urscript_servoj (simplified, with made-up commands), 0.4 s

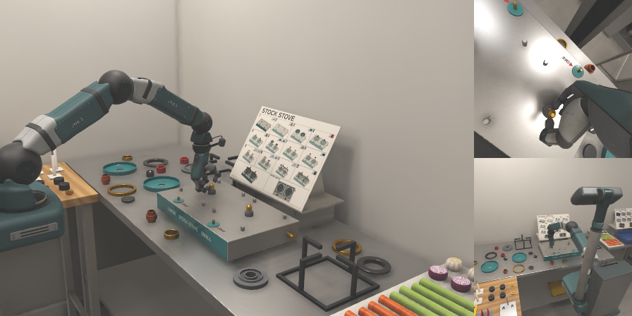R joints -8 54 67 59 -169, 706 71 102, 60 -3 -80, -79 4 -61, 12, tips 18 28 106, 17 66 108, 6 44 74. Torso joints 684. Base. Camera -192 -1277 695, 57 77 -29, 80 -59 1
servoj([-0.1429, 0.9394, 1.1747, 1.0231, -2.9463])
rq_move(223)
set_thumb([0.018, 0.028, 0.106])
set_index([0.017, 0.066, 0.108])
set_middle([0.006, 0.044, 0.074])
set_torso([0.684])
set_base([0.000, 0.000, 0.0000])

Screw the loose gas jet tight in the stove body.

servoj([-0.1424, 0.9457, 1.1778, 1.0133, -2.9644])
rq_move(234)
set_thumb([0.018, 0.032, 0.106])
set_base([0.000, 0.000, -0.0001])
